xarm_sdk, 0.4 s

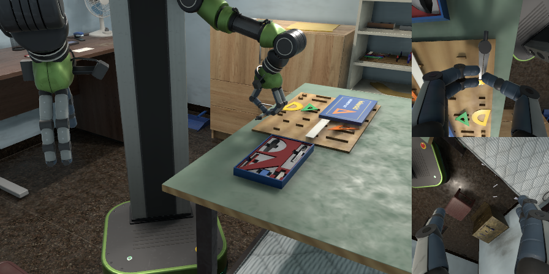R 657 -176 979, 0 0 -100, 100 0 0, 126, tips 0 -75 146, 12 74 147, -12 74 147. L 200 345 807, 5 3 -100, -77 -63 -6, 3, tips 0 11 129, 12 -9 130, -12 -9 130. Base. Camera 1288 -44 1247, -90 16 -41, 18 98 -1
right.set_servo_cartesian([657.5, -176.5, 978.7, -179.8, 0.0, 90.0])
right.set_gripper_position(850)
right.move_thumb(0.0, -74.8, 145.6)
right.move_index(11.5, 73.6, 146.7)
right.move_middle(-11.5, 73.6, 146.7)
left.set_servo_cartesian([199.6, 345.0, 806.8, -176.7, -0.3, -50.6])
left.set_gripper_position(18)
left.move_thumb(0.0, 10.8, 129.0)
left.move_index(11.5, -9.3, 130.5)
left.move_middle(-11.5, -8.9, 130.5)
base.move(0.0, 0.0, 0.0)

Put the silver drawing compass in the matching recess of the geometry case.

right.set_servo_cartesian([657.1, -177.0, 978.8, -179.8, 0.0, 90.0])
left.set_servo_cartesian([242.2, 331.3, 824.5, -176.7, -1.0, -91.1])
left.set_gripper_position(0)
left.move_thumb(0.0, 6.6, 126.6)
left.move_index(11.5, -5.2, 128.3)
left.move_middle(-11.5, -6.3, 129.0)
